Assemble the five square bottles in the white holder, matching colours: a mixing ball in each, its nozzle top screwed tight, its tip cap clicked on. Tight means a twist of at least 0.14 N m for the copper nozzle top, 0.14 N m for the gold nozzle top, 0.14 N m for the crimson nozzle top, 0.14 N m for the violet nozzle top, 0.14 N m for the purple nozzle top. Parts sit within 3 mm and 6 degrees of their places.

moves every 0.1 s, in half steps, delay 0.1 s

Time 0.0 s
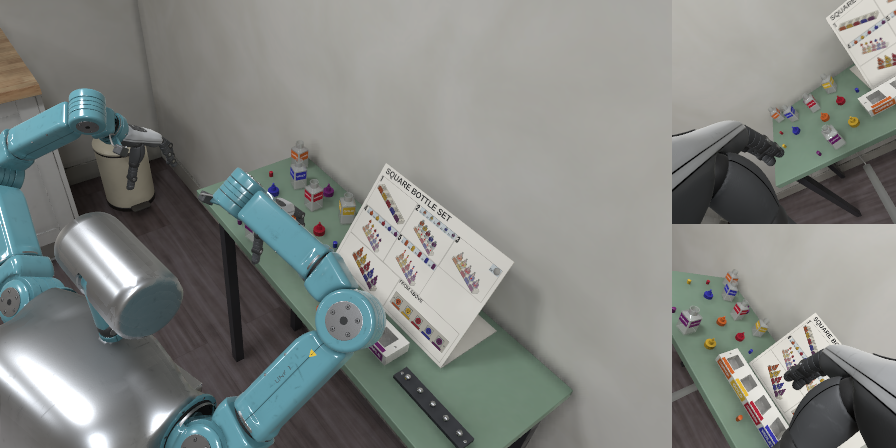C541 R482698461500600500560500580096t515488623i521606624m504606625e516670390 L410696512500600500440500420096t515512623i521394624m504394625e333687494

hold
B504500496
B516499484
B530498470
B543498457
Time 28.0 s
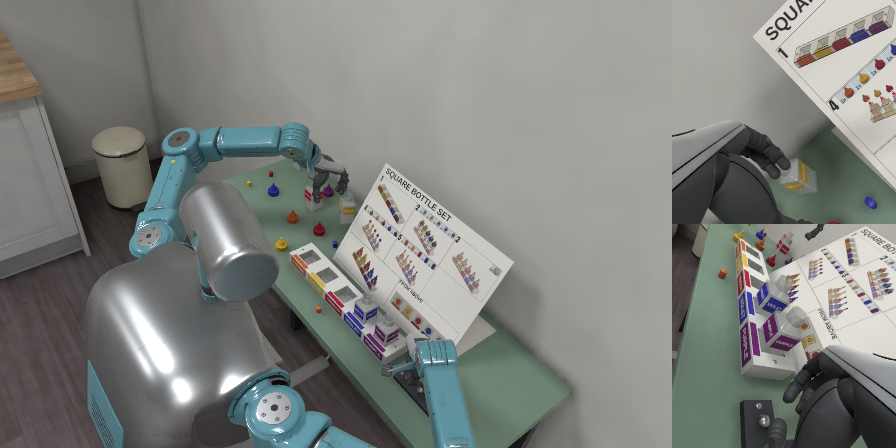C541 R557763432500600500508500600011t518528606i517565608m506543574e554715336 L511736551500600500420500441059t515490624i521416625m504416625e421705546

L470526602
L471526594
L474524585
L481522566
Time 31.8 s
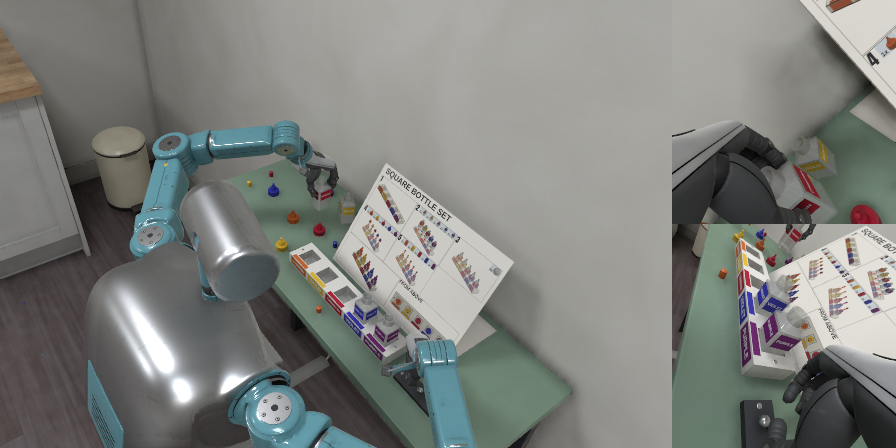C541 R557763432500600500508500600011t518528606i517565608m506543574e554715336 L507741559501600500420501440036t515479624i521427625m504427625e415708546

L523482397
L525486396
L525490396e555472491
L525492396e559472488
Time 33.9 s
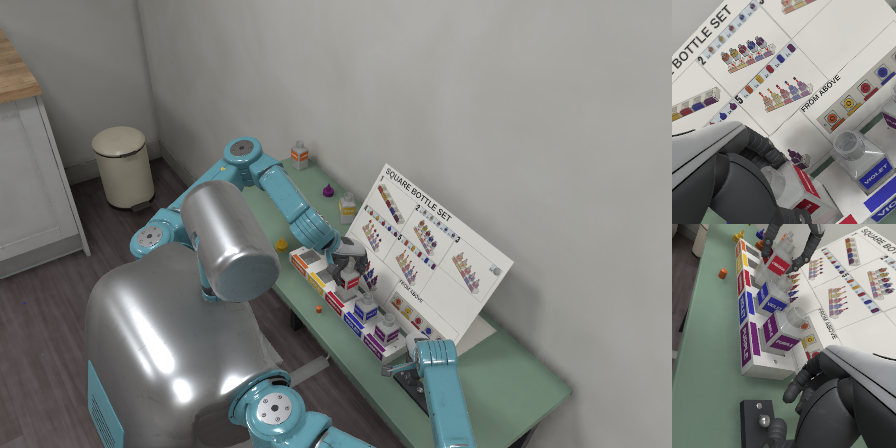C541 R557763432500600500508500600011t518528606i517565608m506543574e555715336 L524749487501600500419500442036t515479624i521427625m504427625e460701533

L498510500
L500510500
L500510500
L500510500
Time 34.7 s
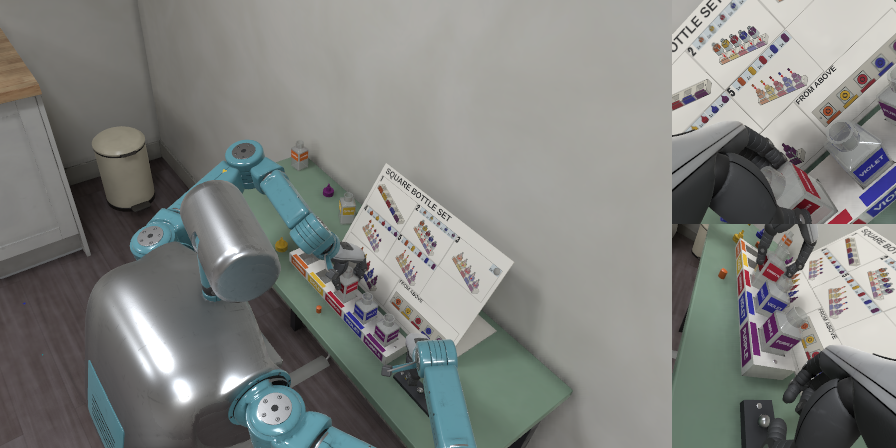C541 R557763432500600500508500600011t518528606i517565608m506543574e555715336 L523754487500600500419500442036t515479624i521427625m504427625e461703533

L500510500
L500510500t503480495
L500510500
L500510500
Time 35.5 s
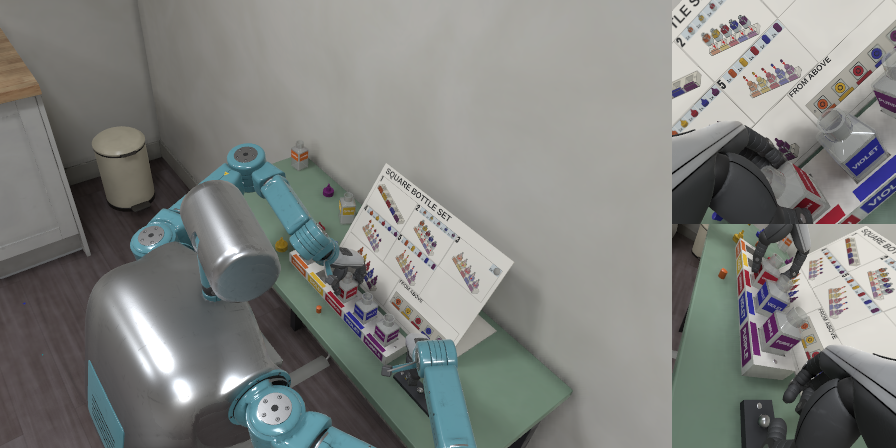C541 R557763432500600500508500600011t518528606i517565608m506543574e555715336 L523758487500600500419500442036t516479624i521427625m504427625e461706533

Lt500490498i500507499m500503499
Lt500499500i500500501m500501500
L500500500t500501500i500499500m500499500
L500498500t500501500i500499500m500498500
L500490500t500502500i500498499m500498500
L500476500t500502500i500497500m500497500
L500458500t500509500i500492500m500492500
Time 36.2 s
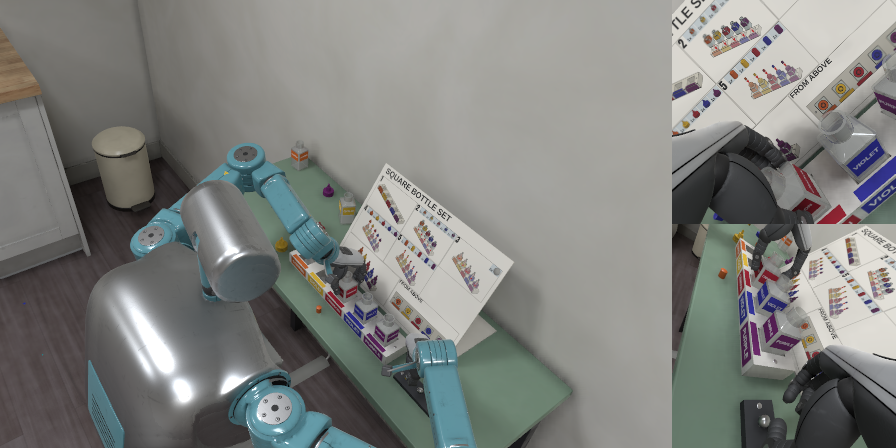C541 R557763432500600500508500600011t518528606i517565608m506543574e555715336 L523756487500600500419500442042t516482624i521424625m504424625e461705533

L495448505i500492500e489466498
L481446521502506500500m500495500
L464450542502512500500
L456458566500514500500
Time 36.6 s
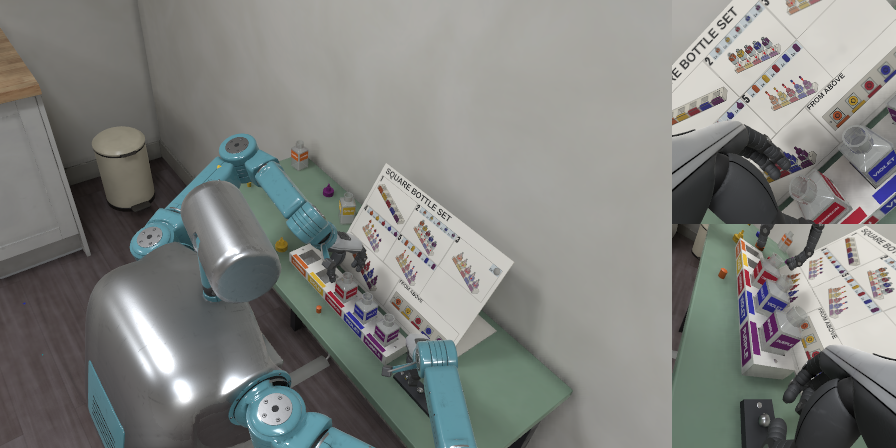C541 R557763432500600500508500600011t518528606i517565608m506543574e555715336 L521746490500600501417501444058t516490624i521416625m504417625e457699534

L455470582498516502500
L461484594500516502500
L468492599500516500500e395522529
L476496601500516500500e408524519
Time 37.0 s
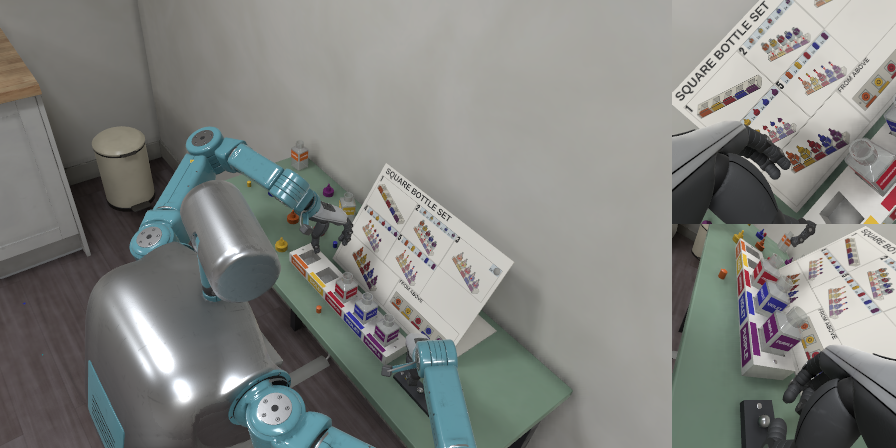C541 R557763432500600500508500600011t518528606i517565608m506543574e555715336 L512740508500600500411500454058t516490624i521416625m504417625e437701543

L487498604500516500500e425520510
L499504604500516500500
L509508604500516500500
L519510602502516500500t499500500
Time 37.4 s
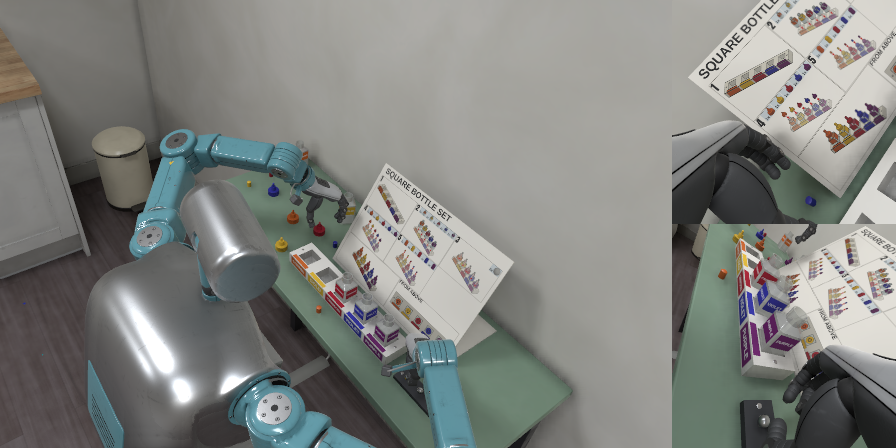C541 R557763432500600500508500600011t518528606i517565608m506543574e554715336 L510740530500600500406500465059t516490624i521416625m504417625e420706546

L529510601502516500500
L538510595502516500500
L548510591502514500500
L550510581502514500500
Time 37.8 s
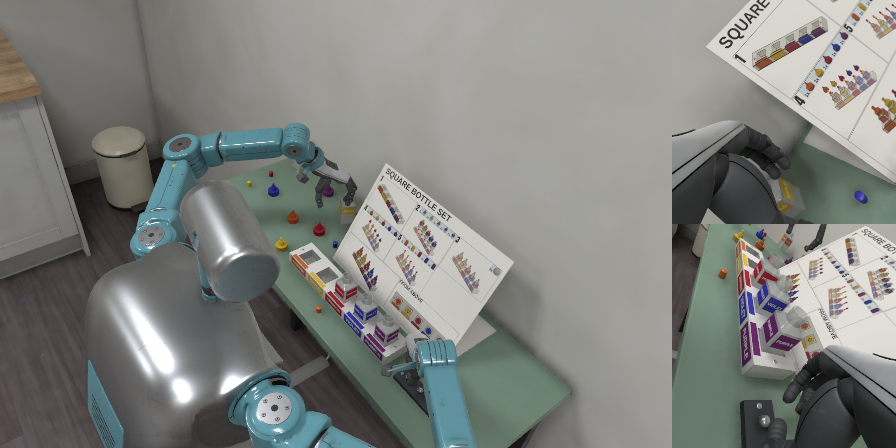C541 R557763432500600500508500600011t518528606i517565608m506543574e555715336 L516742552500600500403500476059t515490624i521416625m504417625e421709547

L546510569502514500500
L537508553502510500500
L528504536502506500500
L515502518e517494495
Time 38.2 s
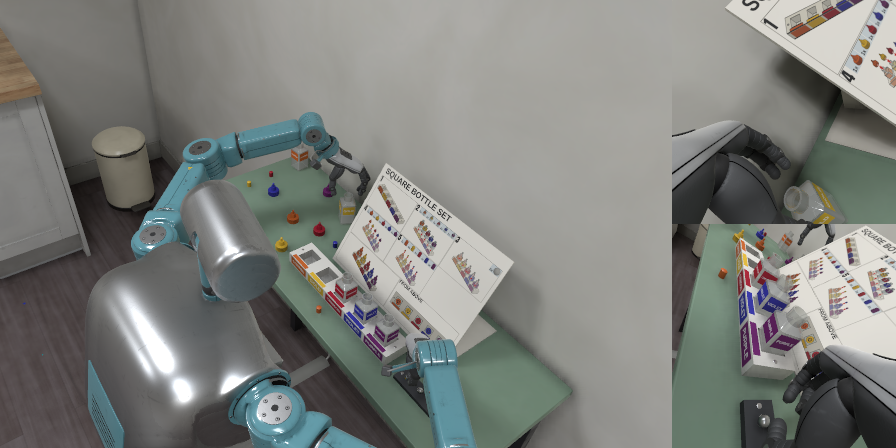C541 R557763432500600500508500600011t518528606i517565608m506543574e555715336 L526744566499600500401499485059t515490624i521416625m504417625e435711545

hold
hold
hold
L500520502500500498500
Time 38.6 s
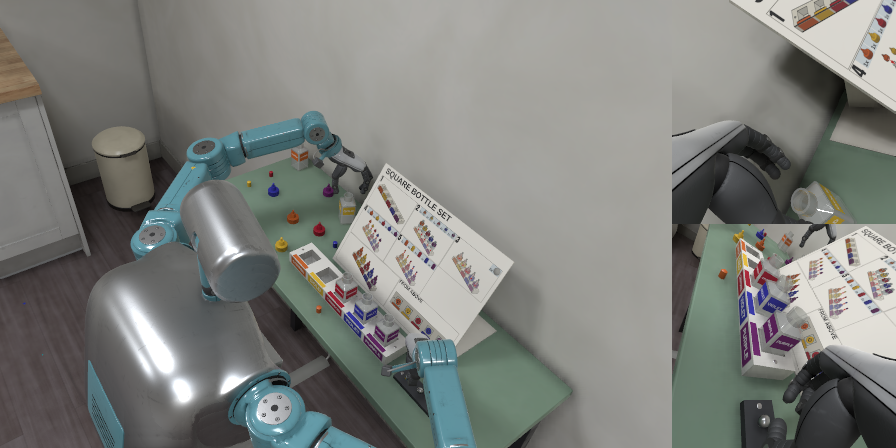C541 R557763432500600500508500600011t518528606i517565608m506543574e555715336 L526744567500600501401500485059t515490624i521416625m504417625e435710545

L498540502
L498554502
L498554502498502500500
L500546500
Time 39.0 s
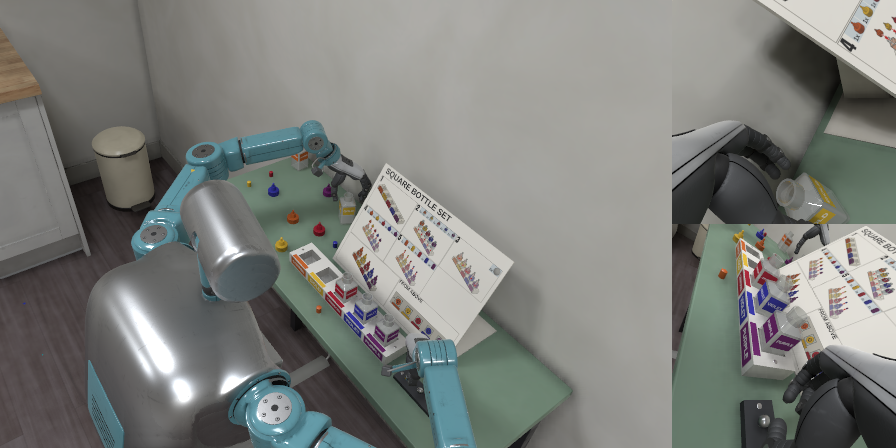C541 R557763432500600500508500600011t518528606i517565608m506543574e554715336 L526753567500600500401500486059t515490624i521416625m504417625e434714546

L500530500500500500500
L500516500
hold
hold
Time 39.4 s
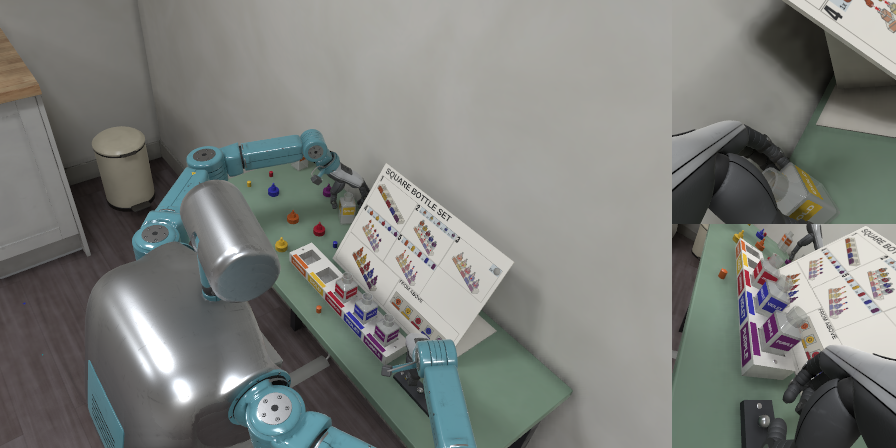C541 R557763432500600500508500600011t518528606i517565608m506543574e554715336 L526759567500600500401500486059t515490624i521416625m504417625e434717546

hold
L500500498t500494500i500506500m500505500
L500502498t500489500i500511500m500511500
Lt500488500i500512500m500512500
Lt500497500i500504500m500503500
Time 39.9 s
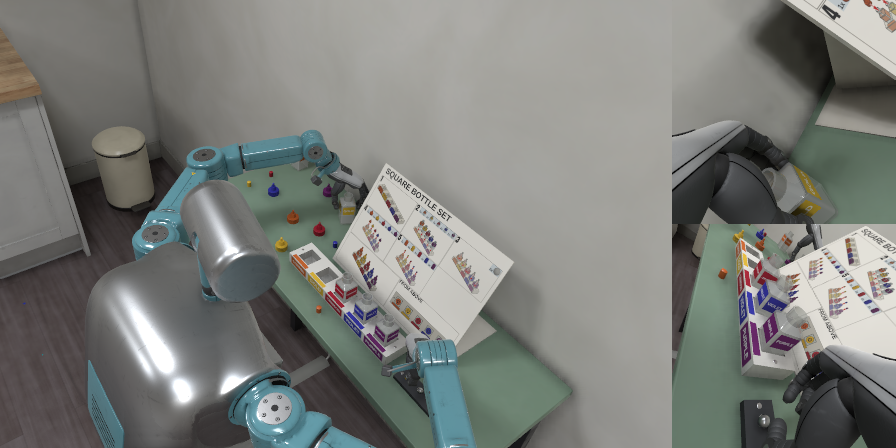C541 R557763432500600500508500600011t518528606i517565608m506543574e554715336 L526759567500600500401500486044t515483625i521424625m504424625e433717546

Lt501496499i500503499m500500499
Lt501488498i499507499m500502499
Lt502480495i499512497m501506498
L500498500
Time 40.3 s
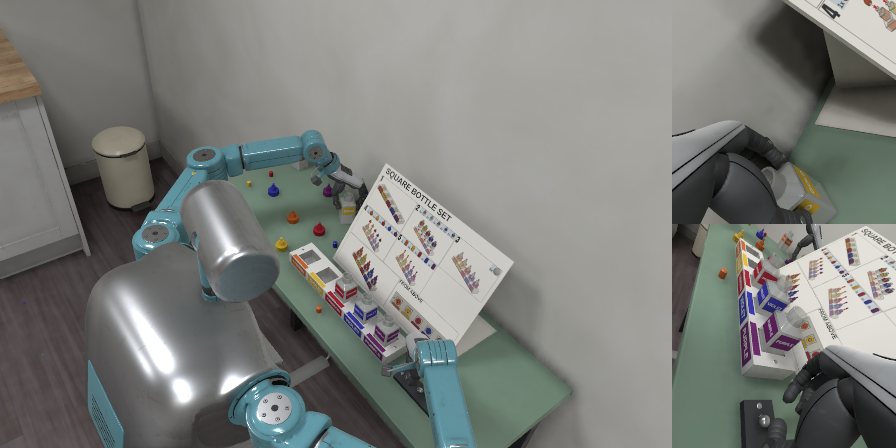C541 R557763432500600500508500600011t518528606i517565608m506543574e554715336 L526759567500600500401500486038t515479624i521427625m504426625e433717546

L498488500t501480496i500515497m500508499
L495476495500498500500t501481496
L483466481500494500500
L470460466500490500500i499513497
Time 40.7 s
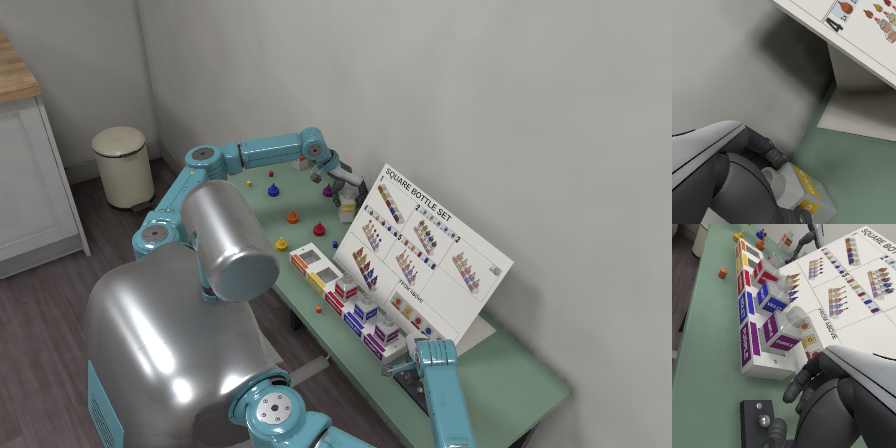C541 R557763432500600500508500600011t518528606i517565608m506543574e555715336 L525756566500600500401500485036t515479624i522428625m504427625e433716546

L461458446500486500500e448474505
L456460428500484500500
L456462416498484500500
L457466410498482500500
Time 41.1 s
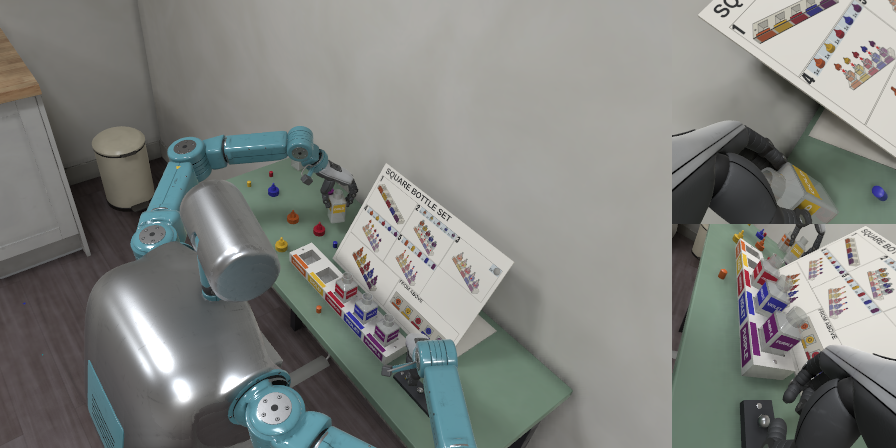C541 R557763432500600500508500600011t518528606i517565608m506543574e554715336 L517747553501600501403501475036t515479624i521428625m504427625e423712547

L462472403498482500500
L465476400500482502500
L469480400500482502500e510474496
L475482397498484500500
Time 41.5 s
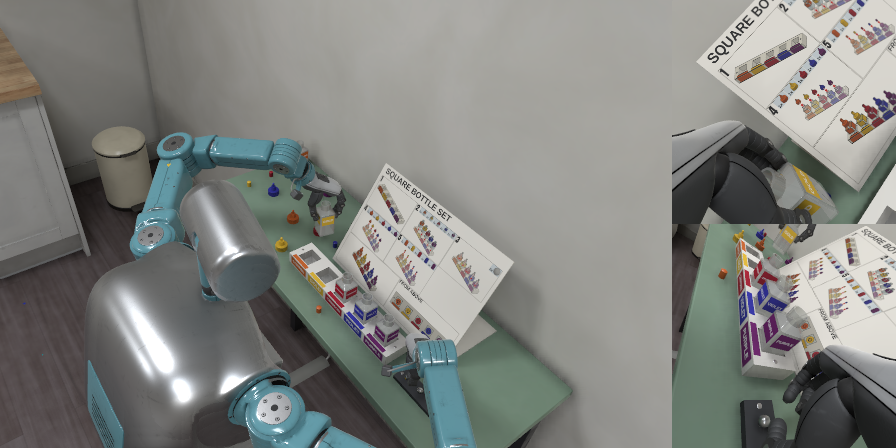C541 R557763432500600500508500600011t518528606i517565608m506543574e554715336 L509741533501600501408501462036t515479624i521428625m504427625e418709547

L483490395498484500500
L493496396498482502500
L507508408498482502500
L518520424498486502500
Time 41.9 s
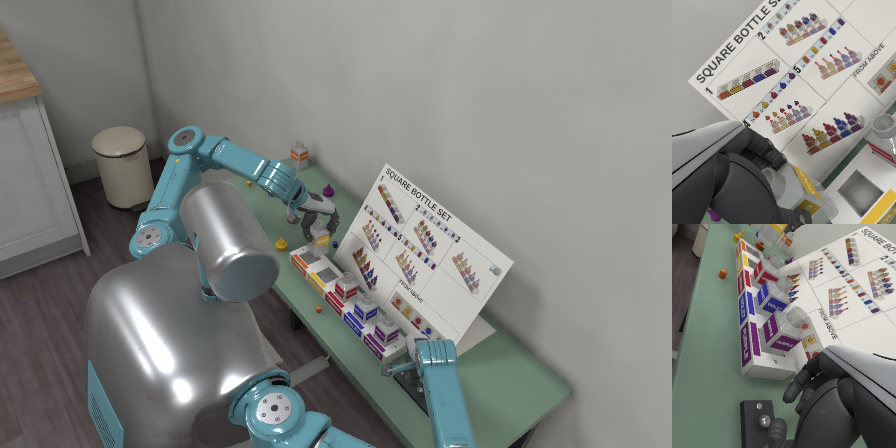C541 R557763432500600500508500600011t518528606i517565608m506543574e555715336 L506739511501600500413501450036t515479624i521428625m504427625e426703545

L527532455500488500500
L530540483500490500500e547504488
L522536500498494500500
L511526504
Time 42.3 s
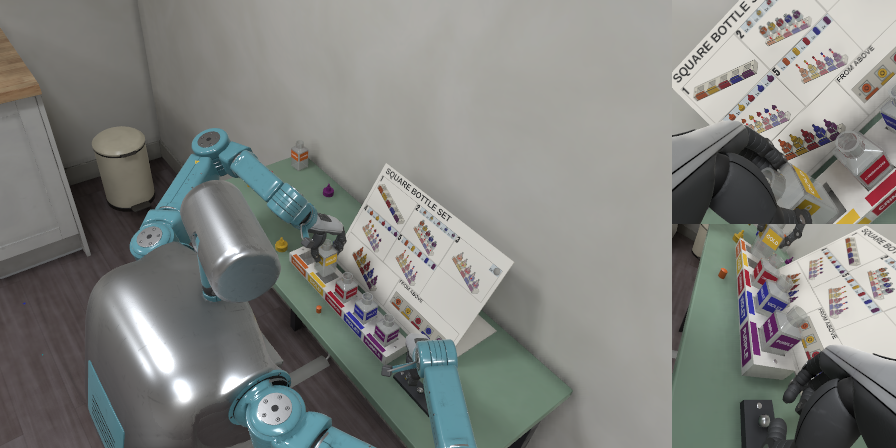C541 R557763432500600500508500600011t518528606i517565608m506543574e555715336 L511746503500600500418500443036t515479624i521428625m504427625e440702543

L502514502500498500500
hold
hold
hold
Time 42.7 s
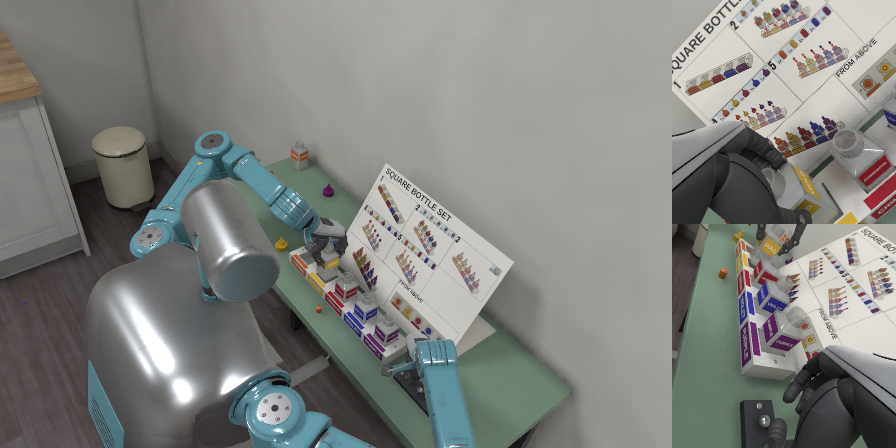C541 R557763432500600500508500600011t518528606i517565608m506543574e555715336 L512749503500600500419500442036t515479624i521428625m504427625e441703543

hold
L502502500502502500500
L502504500
L502508500502502500500
L500510500
L500510500
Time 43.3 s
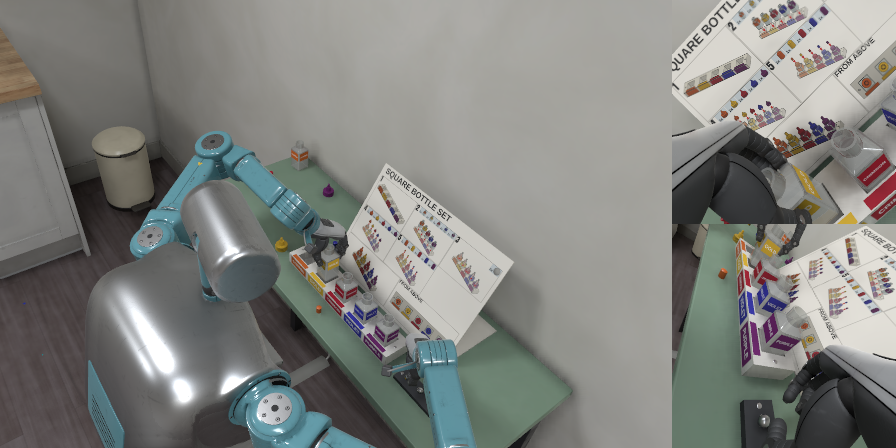C541 R557763432500600500508500600011t518528606i517565608m506543574e555715336 L512750503500600501418501443036t515479624i521428625m504427625e441704542

L500510500
L500512500
L500512500
L500510502
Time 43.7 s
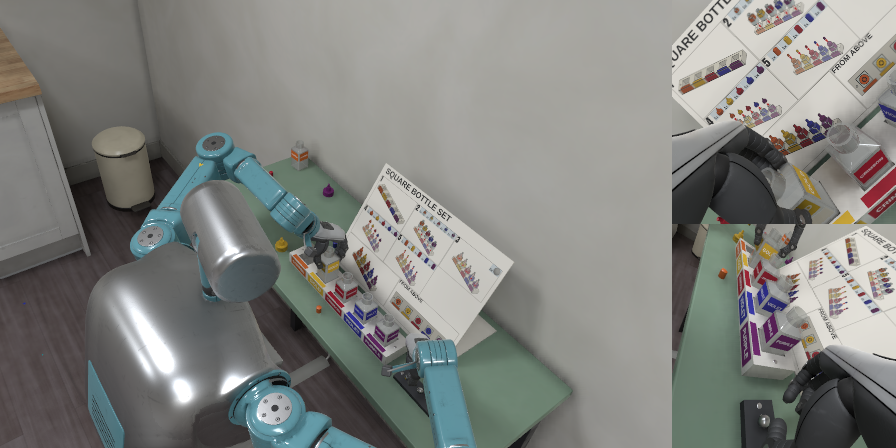C541 R557763432500600500508500600011t518528606i517565608m506543574e555715336 L512752503500600501418501443036t515479624i521428625m504427625e442705543

L500510500
L500510500
L500510500
L500510500
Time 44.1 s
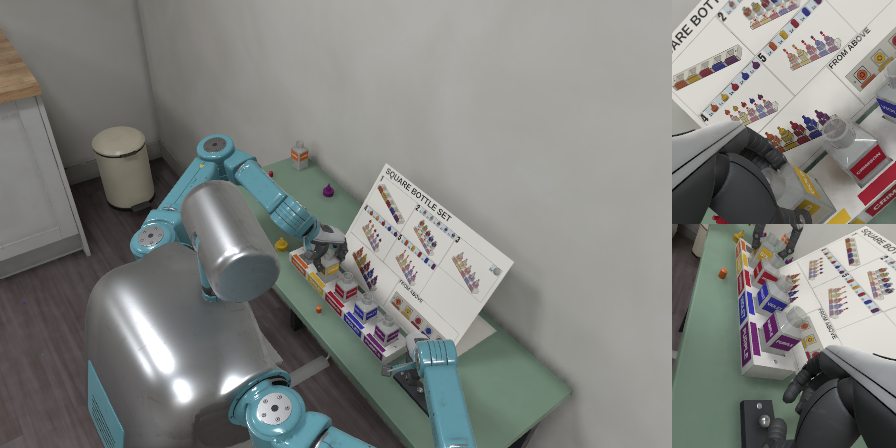C541 R557763432500600500508500600011t518528606i517565608m506543574e555715336 L512754503500600502418501443036t515479624i521428625m504427625e442706543

L500512500t500480495i500513497m501507497
L500512500
L500510500
hold
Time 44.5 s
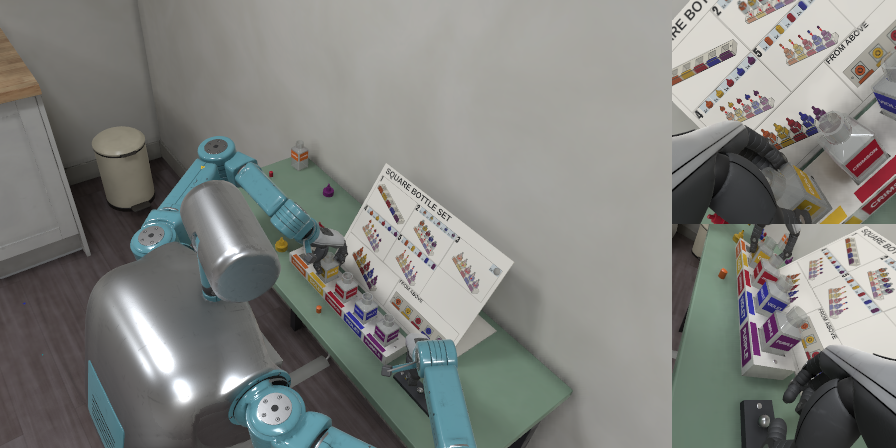C541 R557763432500600500508500600011t518528606i517565608m506543574e555715336 L512757503500600501418501443036t514479624i521428625m504427625e442708543

L500502500
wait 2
Lt501490498i500506499m500504499
L500498500t501500500i500501500m500501500
Lt500501500i500499500m500499500
L500498500t500501500i500498500m500498500
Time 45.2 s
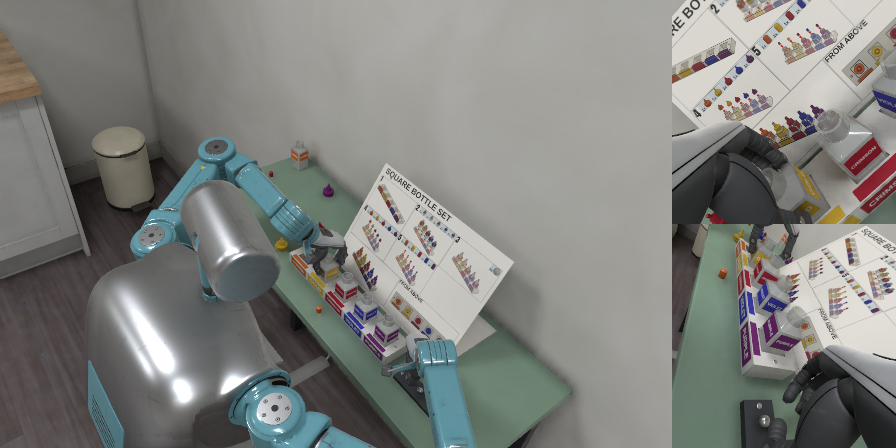C541 R557763432500600500508500600011t518528606i517565608m506543574e555715336 L512757503500600501418501443039t515481624i522427625m504427625e442708543

L500488500t500501500i500498500m500497500
L500472500t500502500i500497500m500497500
L500454502498496500500t500508500i500492500m500492500
L499440508498492498500t500508500i500491500e491462495
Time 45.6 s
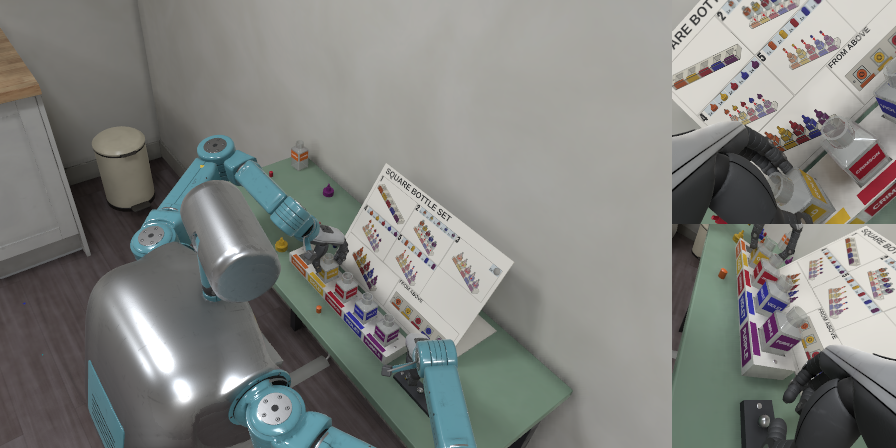C541 R557763432500600500508500600011t518528606i517565608m506543574e555715336 L512753503501600501418501443044t515483624i522424625m504423625e442707543

L494436527495482497500m500495500e480468499
L490442550493474495500m500498500e466478504
L486456573493468493500t501501500
L482468590493464493500i499500500
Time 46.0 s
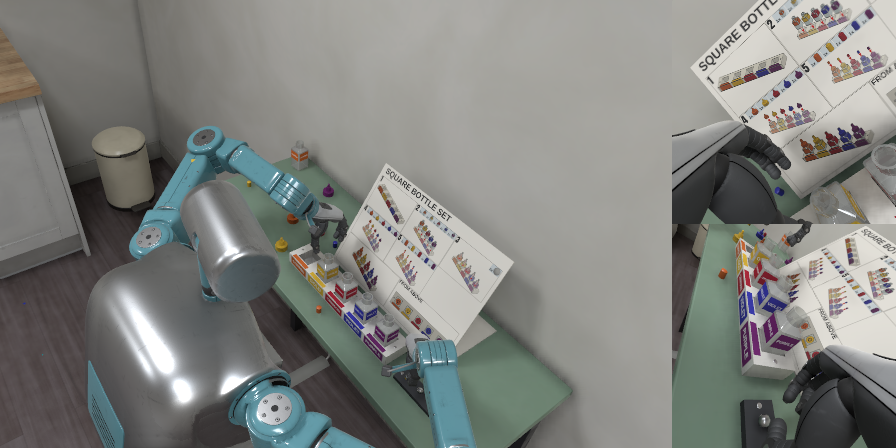C541 R557763432500600500508500600011t518528606i517565608m506543574e555715336 L511741511504600498427501431058t514490624i522416625m504417625e437701543

L480478599493462493500
L480486601494462491500
L480492601496464490500
L480496601496464490500
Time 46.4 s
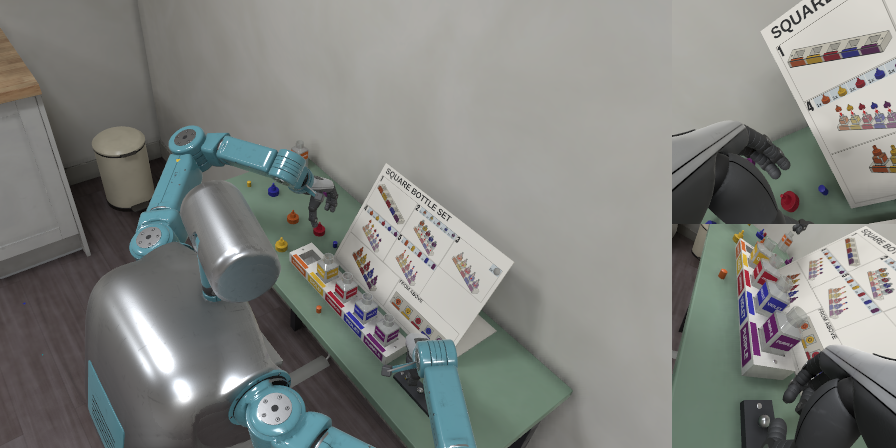C541 R557763432500600500508500600011t518528606i517565608m506543574e555715336 L507736532511599494449501414059t515490624i521416625m504417625e426702545

L480500601496464490500e460508503
L480502601496464490500
L480502601498464488500
L480504601498462488500
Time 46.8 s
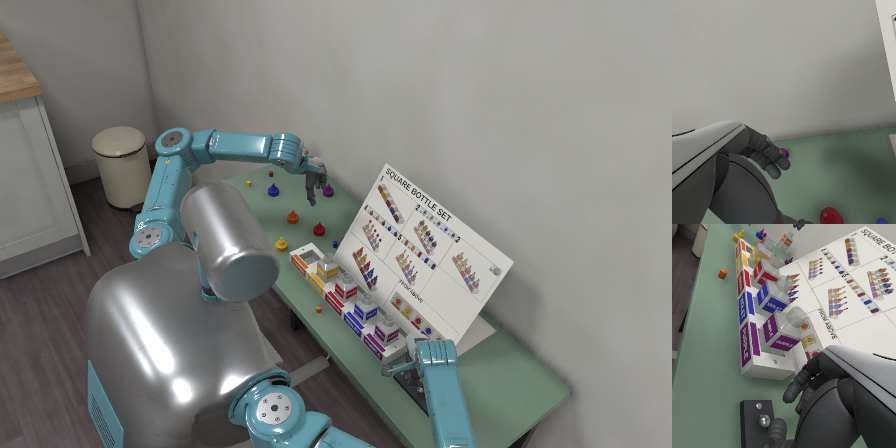C541 R557763432500600500508500600011t518528606i517565608m506543574e554715336 L503736553519598495474500404059t515490624i521416625m504417625e417705546

L480504601500462490500
L478506599500464490500
L478508599500464490500
L480508599502464488500e498502500
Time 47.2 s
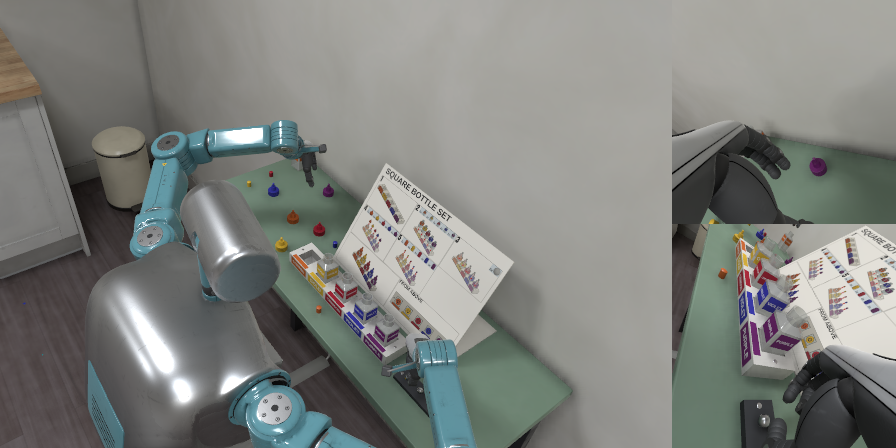C541 R557763432500600500508500600011t518528606i517565608m506543574e554715336 L499737575528596500501500400059t515490624i521416625m504417625e414708546

L482510598502464488500
L482510598504462489500
L482512598504462489500
L482512598504464489500
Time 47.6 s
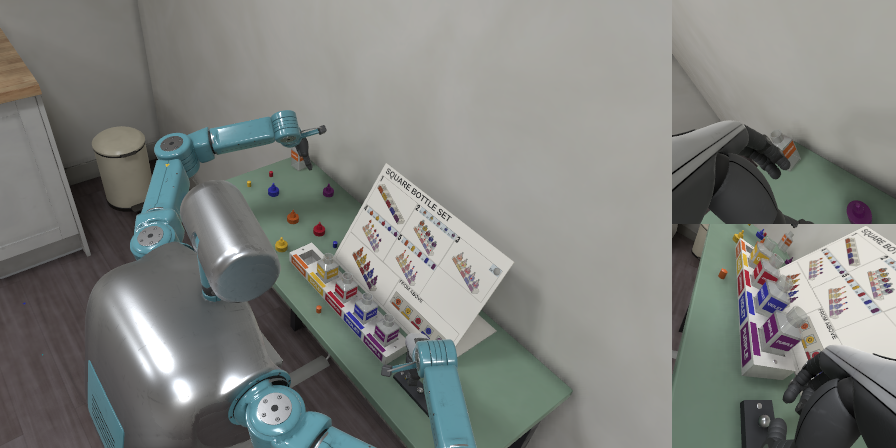C541 R557763432500600500508500600011t518528606i517565608m506543574e555715336 L495739597534593510528500404059t515490624i521416625m504417625e415709547

L481512596507464491500
L483512596507464491500e546500498
L487514591507466491500e554500495
L487514583507468491500e562502494
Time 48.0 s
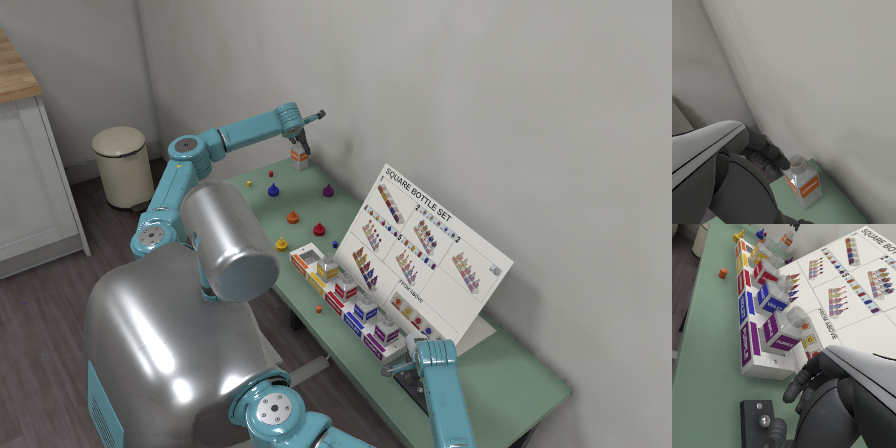C541 R557763432500600500508500600011t518528606i517565608m506543574e555715336 L490742621537590523555499416059t515490624i521416625m504417625e426710546

L490512564507474493500
L493508546506482497500
L498502525504490497500
hold
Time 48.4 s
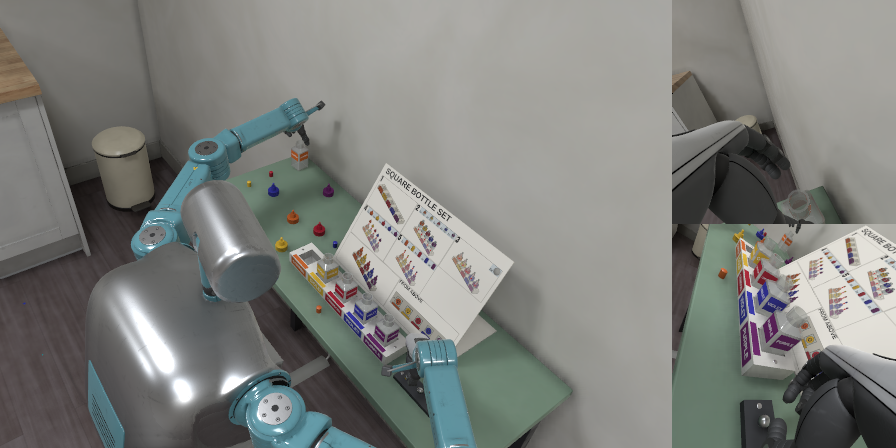C541 R557763432500600500508500600011t518528606i517565608m506543574e555715336 L488744631536588531566499425059t515490624i521416625m504417625e435711545

hold
hold
L504522499502500502500
L504544499
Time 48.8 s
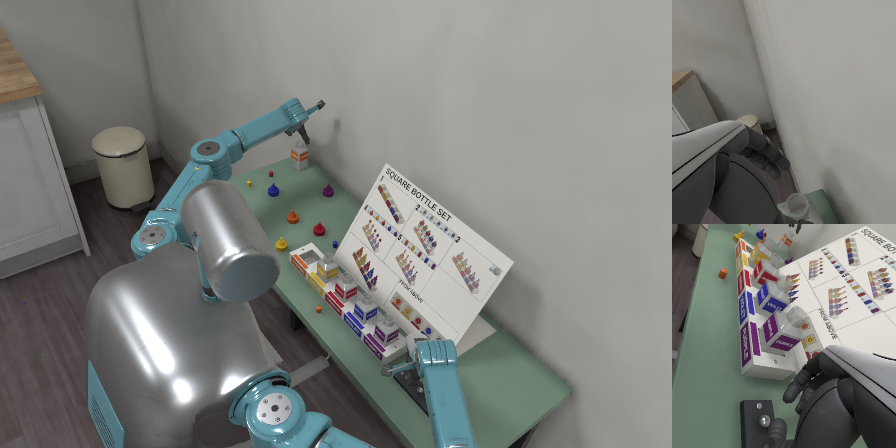C541 R557763432500600500508500600011t518528606i517565608m506543574e555715336 L488744631536588532566500425059t515490624i521416625m504417625e437711545

L502556502
L502556502
L502544500
L502532498
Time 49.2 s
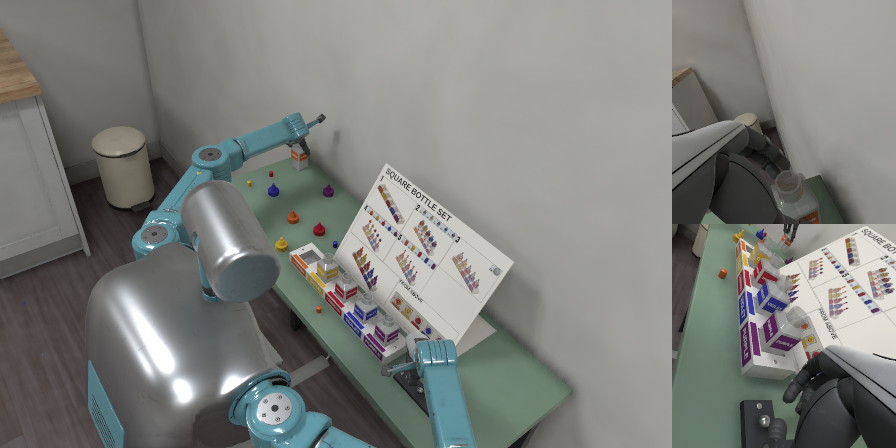C541 R557763432500600500508500600011t518528606i517565608m506543574e555715336 L489756632536588532566501425059t515490624i521416625m504417625e436716545

L500516500
hold
L500500500
hold
hold
